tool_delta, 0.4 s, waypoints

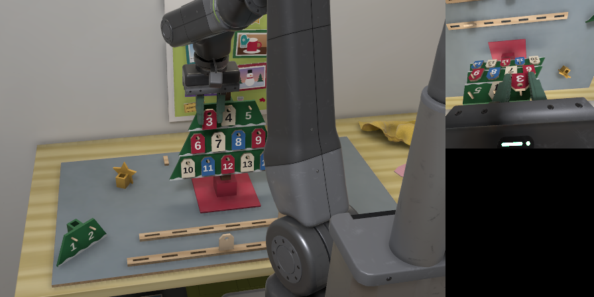R -19 585 1066, -2 99 11, -98 0 -20, 30. Base. Camera 838, 1 53 85, 100 -1 0

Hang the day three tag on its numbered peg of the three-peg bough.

R491500503500499500470
